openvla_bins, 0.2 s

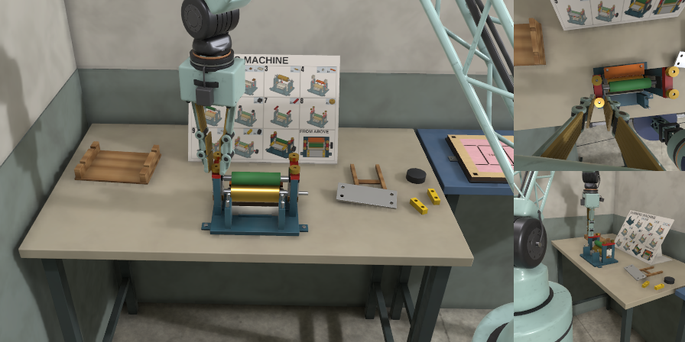R -93 -21 1217, -1 84 55, 96 15 -22, 23. Base. Camera 1627, 1 -84 -55

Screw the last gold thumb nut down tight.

128 127 128 128 128 128 55 128 128 128
